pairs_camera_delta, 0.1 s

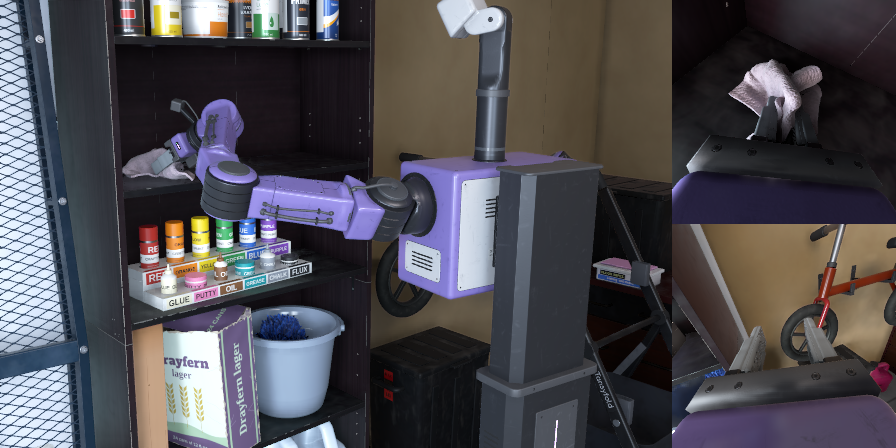R 264 31 2016, -38 -21 90, 92 -8 37, 55. L -399 -133 1726, -74 42 52, 49 -19 85, 21. Base. Camera 1422, 0 -98 -22

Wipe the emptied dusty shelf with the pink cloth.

R: position x=-2 y=+0 z=+1 rotation rx=-0.1 ry=+0.0 rz=-0.1 | L: position x=+1 y=+13 z=+6 rotation rx=-1.0 ry=-0.1 rz=-1.5 grip=-8 | base forward=+0 left=+0 turn_left=+0.0
